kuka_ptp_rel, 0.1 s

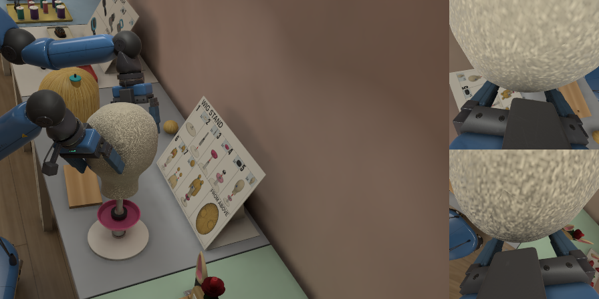R joints 16 16 117 21 -108 -72, 562 -276 1084, 46 21 -86, 84 -43 34, 94. L joints -24 45 66 23 -91 -89, 656 -131 1084, 14 -49 -86, -87 36 -34, 94. Torso joints 759. Base. Camera 582 -1152 1826, 24 76 -60, 97 -19 15

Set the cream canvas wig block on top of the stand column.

R: PTP_REL {A1 0.05, A2 -0.27, A3 -0.04, A4 -0.01, A5 0.28, A6 -0.15}
R: GRIP(93.7)
L: PTP_REL {A1 -0.05, A2 -0.19, A3 -0.06, A4 -0.06, A5 0.33, A6 0.05}
